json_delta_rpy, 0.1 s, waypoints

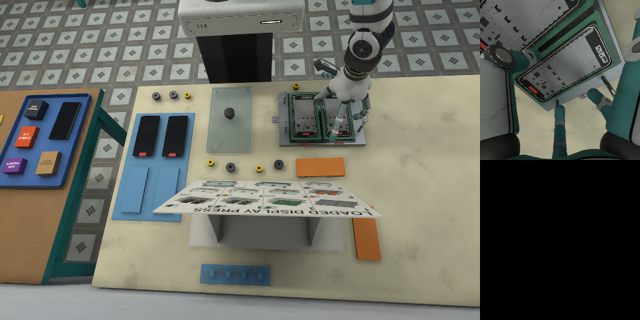R 305 340 69, 0 0 -100, 0 100 0, 88, tips 0 -52 147, 112 -36 129, 31 42 147, -31 42 147, -113 -37 129. Base. Camera 759 119 739, -39 -10 -92, -3 99 -10

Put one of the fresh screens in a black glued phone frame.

{"arm": {"position": {"x": 6.2, "y": -13.0, "z": 16.8}, "rotation": {"roll": -0.1, "pitch": 0.0, "yaw": 0.0}, "thumb": {"thumb_x": 0.0, "thumb_y": -0.4, "thumb_z": 0.0}, "index": {"index_x": 0.0, "index_y": -0.3, "index_z": -0.5}, "middle": {"middle_x": 0.4, "middle_y": 0.7, "middle_z": 0.0}, "ring": {"ring_x": -0.4, "ring_y": 0.7, "ring_z": 0.0}, "little": {"little_x": 0.0, "little_y": 0.1, "little_z": 0.1}}, "base": {"forward": 0.5, "left": -0.2, "turn_left": 0.0}}
